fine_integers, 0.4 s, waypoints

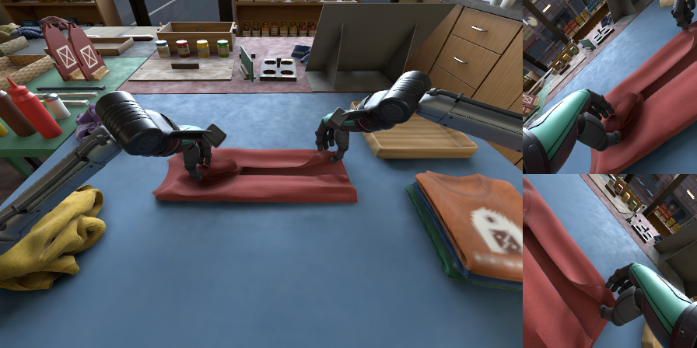R 626 -166 29, 4 1 -100, 93 36 4, 35, tips 15 22 124, 21 72 125, 4 72 125, -13 73 121, -28 74 109. L 561 133 38, 7 -2 -100, -99 13 -7, 35, tips 15 -22 124, 21 -72 126, 4 -71 125, -13 -73 121, -28 -74 109. Base. Head 0 30. Camera 205 0 379, 70 0 -71, 0 -100 0
62602,-16615,2945,17571,25707,454,3536,1502,2151,12394,2117,7200,12521,436,7175,12532,-1264,7255,12117,-2787,7414,10933,56051,13348,3793,-20503,23307,-930,3501,1481,-2175,12446,2078,-7204,12551,362,-7148,12542,-1265,-7253,12130,-2752,-7425,10938,0,0,0,-7,5247

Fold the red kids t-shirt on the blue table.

55927,-17971,3664,20063,24792,-1161,3576,1513,2163,12396,2127,7212,12523,439,7180,12529,-1262,7260,12114,-2765,7416,10948,49011,12567,4391,-21155,24007,926,3499,1518,-2174,12458,2074,-7176,12566,366,-7135,12531,-1262,-7259,12126,-2829,-7454,10933,-4,1,1,-34,5249
